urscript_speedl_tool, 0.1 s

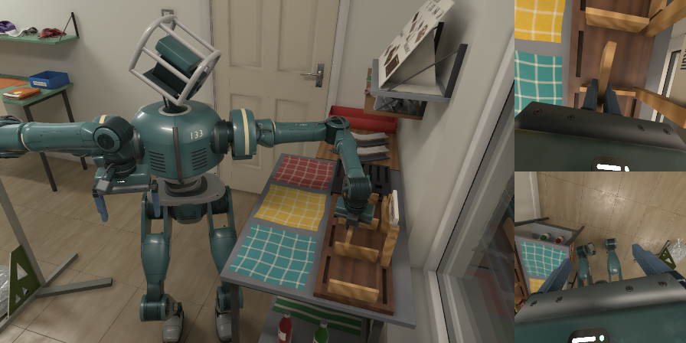R -294 528 660, 0 100 0, -99 0 -17, 110. L 321 740 872, 13 94 32, 92 0 -38, 11. Base. Camera 1629, 1 52 85, 100 -2 0

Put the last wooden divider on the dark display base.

speedl(in_tool([0.000, 0.000, 0.000, 0.00, 0.00, 0.00]), a=5) # right
rq_move(0) # right
speedl(in_tool([-0.044, 0.019, -0.016, 0.00, 0.00, 0.00]), a=5) # left
rq_move(255) # left
set_base([0.000, 0.000, 0.00])
